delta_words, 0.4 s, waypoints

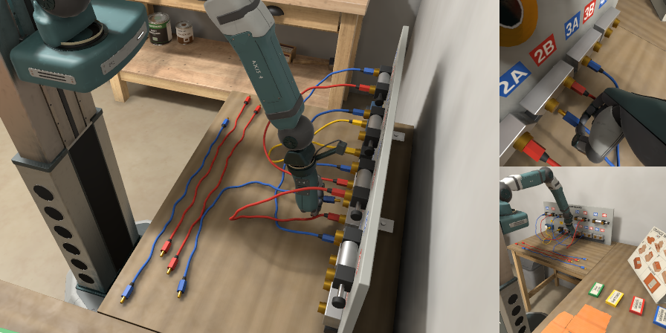R 172 821 701, 42 77 48, -21 59 -78, 0, tips 18 35 107, 19 50 108, 6 45 62. Base. Camera 874, 0 71 71, 100 0 0

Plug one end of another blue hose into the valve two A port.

R right 5 down 2 near 5 tipnear 1 ccw 4t504526482i506477478m500500500 B500500500
